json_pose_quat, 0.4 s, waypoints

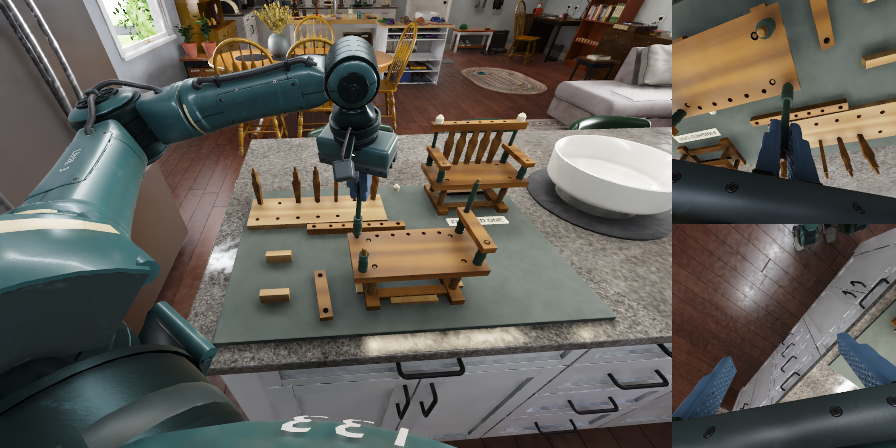R 337 -333 407, 0 0 -100, 0 100 0, 110. L 461 261 213, 26 5 -97, -17 98 0, 8. Base. Head 36 41. Camera 98 50 501, 61 44 -65, 59 -81 0
{"right": {"position": [0.337, -0.333, 0.407], "rotation": [0.000, 0.000, 1.000, 0.001], "gripper": 0.110}, "left": {"position": [0.461, 0.261, 0.213], "rotation": [0.131, -0.086, 0.988, 0.012], "gripper": 0.008}, "base": [0.000, 0.000, 0.000], "head": [0.626, 0.714]}

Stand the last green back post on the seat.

{"left": {"position": [0.462, 0.261, 0.191], "rotation": [0.128, -0.086, 0.988, 0.010], "gripper": 0.000}}
